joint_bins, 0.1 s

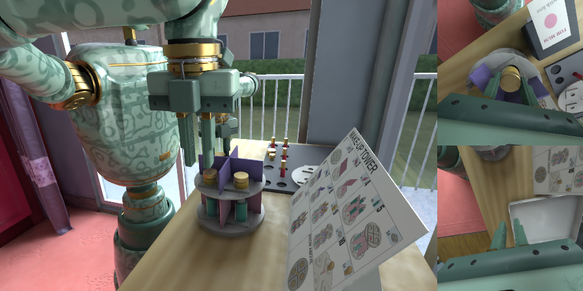R joints 129 48 -115 81 -107 114 -111, 532 -339 330, -1 0 -100, 97 23 -1, 17. L joints 88 11 -85 105 121 -117 99, 391 -16 170, 0 0 -100, 54 84 0, 39. Torso joints 323. Base. Camera 704 -593 469, -45 82 -37, 88 47 -4

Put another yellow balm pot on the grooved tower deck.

128 128 128 128 128 128 128 39 127 128 128 127 126 129 127 85 128 128 128 128
